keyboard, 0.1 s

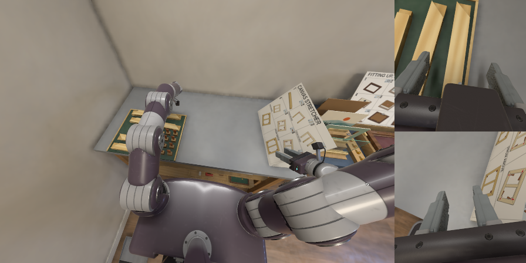R 404 573 264, -28 62 73, 93 0 36, 40. L -282 635 631, -71 70 9, 14 1 99, 94. Base. Camera 738, 0 83 56, 100 0 0

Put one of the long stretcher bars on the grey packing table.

L> a1 f10 s1 x38
